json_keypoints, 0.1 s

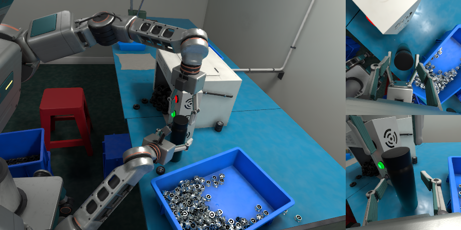R 715 61 879, 62 73 -29, 76 -64 0, 97. L 718 67 980, 0 0 -100, 70 -72 1, 81. Camera 514 -601 1491, 20 78 -60, 98 -15 13
{"right": {"points": [641.2, -27.0, 914.1, 670.5, 98.5, 879.3, 760.1, 22.9, 879.5]}, "left": {"points": [717.2, 67.4, 1099.8, 752.7, 30.8, 980.1, 682.8, 103.0, 979.4]}}

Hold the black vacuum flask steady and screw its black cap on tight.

{"right": {"points": [617.0, -54.4, 925.1, 646.1, 71.2, 890.3, 735.9, -4.3, 890.5]}, "left": {"points": [687.7, 79.4, 1137.6, 733.7, 38.7, 1022.9, 664.2, 110.8, 1013.6]}}
